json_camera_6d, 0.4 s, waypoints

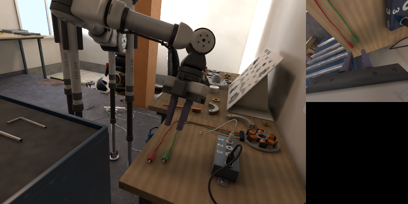R 58 59 498, -29 95 7, 81 29 -51, 26. Base. Camera 356, 7 -91 -40
{"arm": {"position": [0.058, 0.059, 0.498], "rotation": [0.511, 0.092, 0.855, 0.808, 0.287, -0.514], "gripper": 0.026}, "base": [0.000, 0.000, 0.000]}

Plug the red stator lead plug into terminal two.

{"arm": {"position": [0.011, 0.082, 0.500], "rotation": [0.220, 0.226, 0.949, 0.944, 0.198, -0.266], "gripper": 0.026}, "base": [0.000, 0.000, 0.000]}
